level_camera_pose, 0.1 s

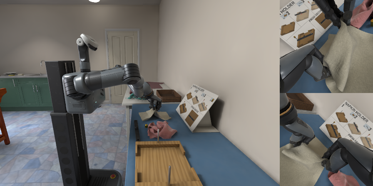R 127 405 1057, -1 100 5, 95 0 32, 0, tips 17 34 122, 24 49 124, 6 52 123, -13 47 121. L 132 486 1176, 0 100 -5, -95 2 33, 0, tips 16 -29 123, 23 -44 123, 6 -45 123, -13 -48 121. Base. Camera 502, 0 25 97, 100 0 0
R532601514499600505595500532000t500500500i500500500m500500500r500500500 L533621544500600495405502533000t500500500i500500500m500500500r500500500 B500500500

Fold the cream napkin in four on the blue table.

R532602514498600505595500532000t503527489i498481490m500494497 L533624545500600495405502532000t504467487i499515492m500508497r500499500
